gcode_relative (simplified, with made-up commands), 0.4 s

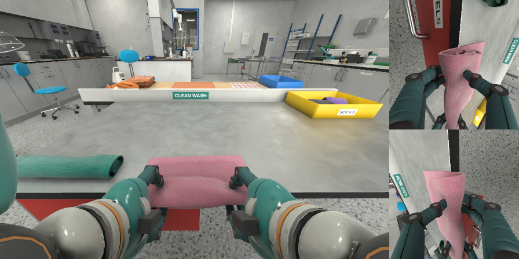R 366 -81 813, 72 11 -69, -69 0 -72, 18, tips 0 -20 145, 12 15 146, -12 16 146. L 366 73 810, 71 -10 -70, 71 1 71, 26, tips 0 26 145, 12 -17 145, -12 -17 146. Base. Head 0 30. Camera 199 0 1064, 87 0 -50, 0 -100 0

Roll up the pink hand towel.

T1 G91 G1 X2.0 Y-0.6 Z2.2 A-0.1 B-2.9 C-0.4 S0.0
T1 M100 (thumb) 0.0 1.1 -0.4
T1 M100 (index) 0.0 -0.9 -0.2
T1 M100 (middle) 0.0 -1.2 -0.2
T2 G91 G1 X1.2 Y0.1 Z3.5 A0.1 B-3.0 C-0.1 S3.7
T2 M100 (thumb) 0.0 -1.3 0.0
T2 M100 (index) 0.0 1.5 0.2
T2 M100 (middle) 0.0 1.5 0.4
